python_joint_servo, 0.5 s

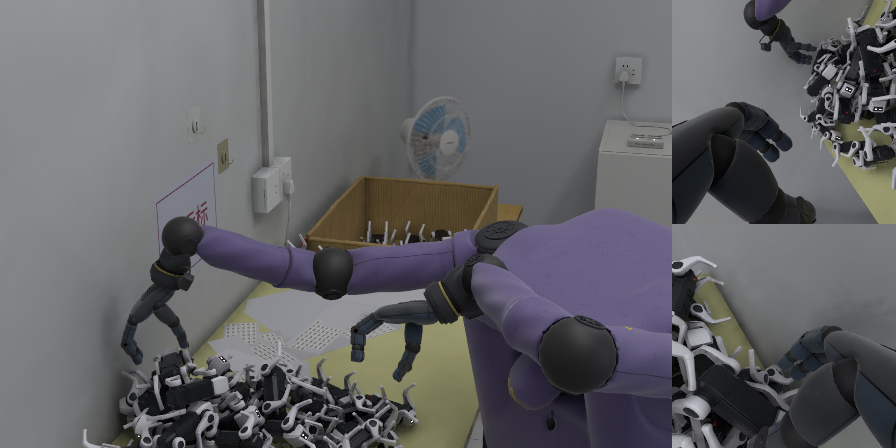R joints 86 39 -32 52 41 -94 19, 679 -474 924, -23 12 -97, 89 -37 -26, 67, tips 17 -1 106, 26 81 107, 7 81 107. L joints 123 10 -88 119 -130 81 -123, 475 -71 1022, 52 11 -84, -58 77 -26, 51, tips 17 -7 106, 26 -74 107, 7 -74 107. Torso joints 211. Camera 1238 1220 1778, -44 -83 -34, -88 48 -1
right.servo_j([1.509, 0.674, -0.565, 0.916, 0.717, -1.647, 0.328])
right.gripper.move(0.067)
right.move_thumb(0.017, -0.001, 0.106)
right.move_index(0.026, 0.081, 0.107)
right.move_middle(0.007, 0.081, 0.107)
left.servo_j([2.139, 0.171, -1.535, 2.073, -2.261, 1.414, -2.145])
left.gripper.move(0.051)
left.move_thumb(0.017, -0.007, 0.106)
left.move_index(0.026, -0.074, 0.107)
left.move_middle(0.007, -0.074, 0.107)
torso.move(0.211)

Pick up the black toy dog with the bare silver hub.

right.servo_j([1.432, 0.690, -0.550, 0.979, 0.725, -1.626, 0.360])
right.gripper.move(0.045)
right.move_thumb(0.017, 0.010, 0.106)
right.move_index(0.026, 0.070, 0.107)
right.move_middle(0.007, 0.070, 0.107)
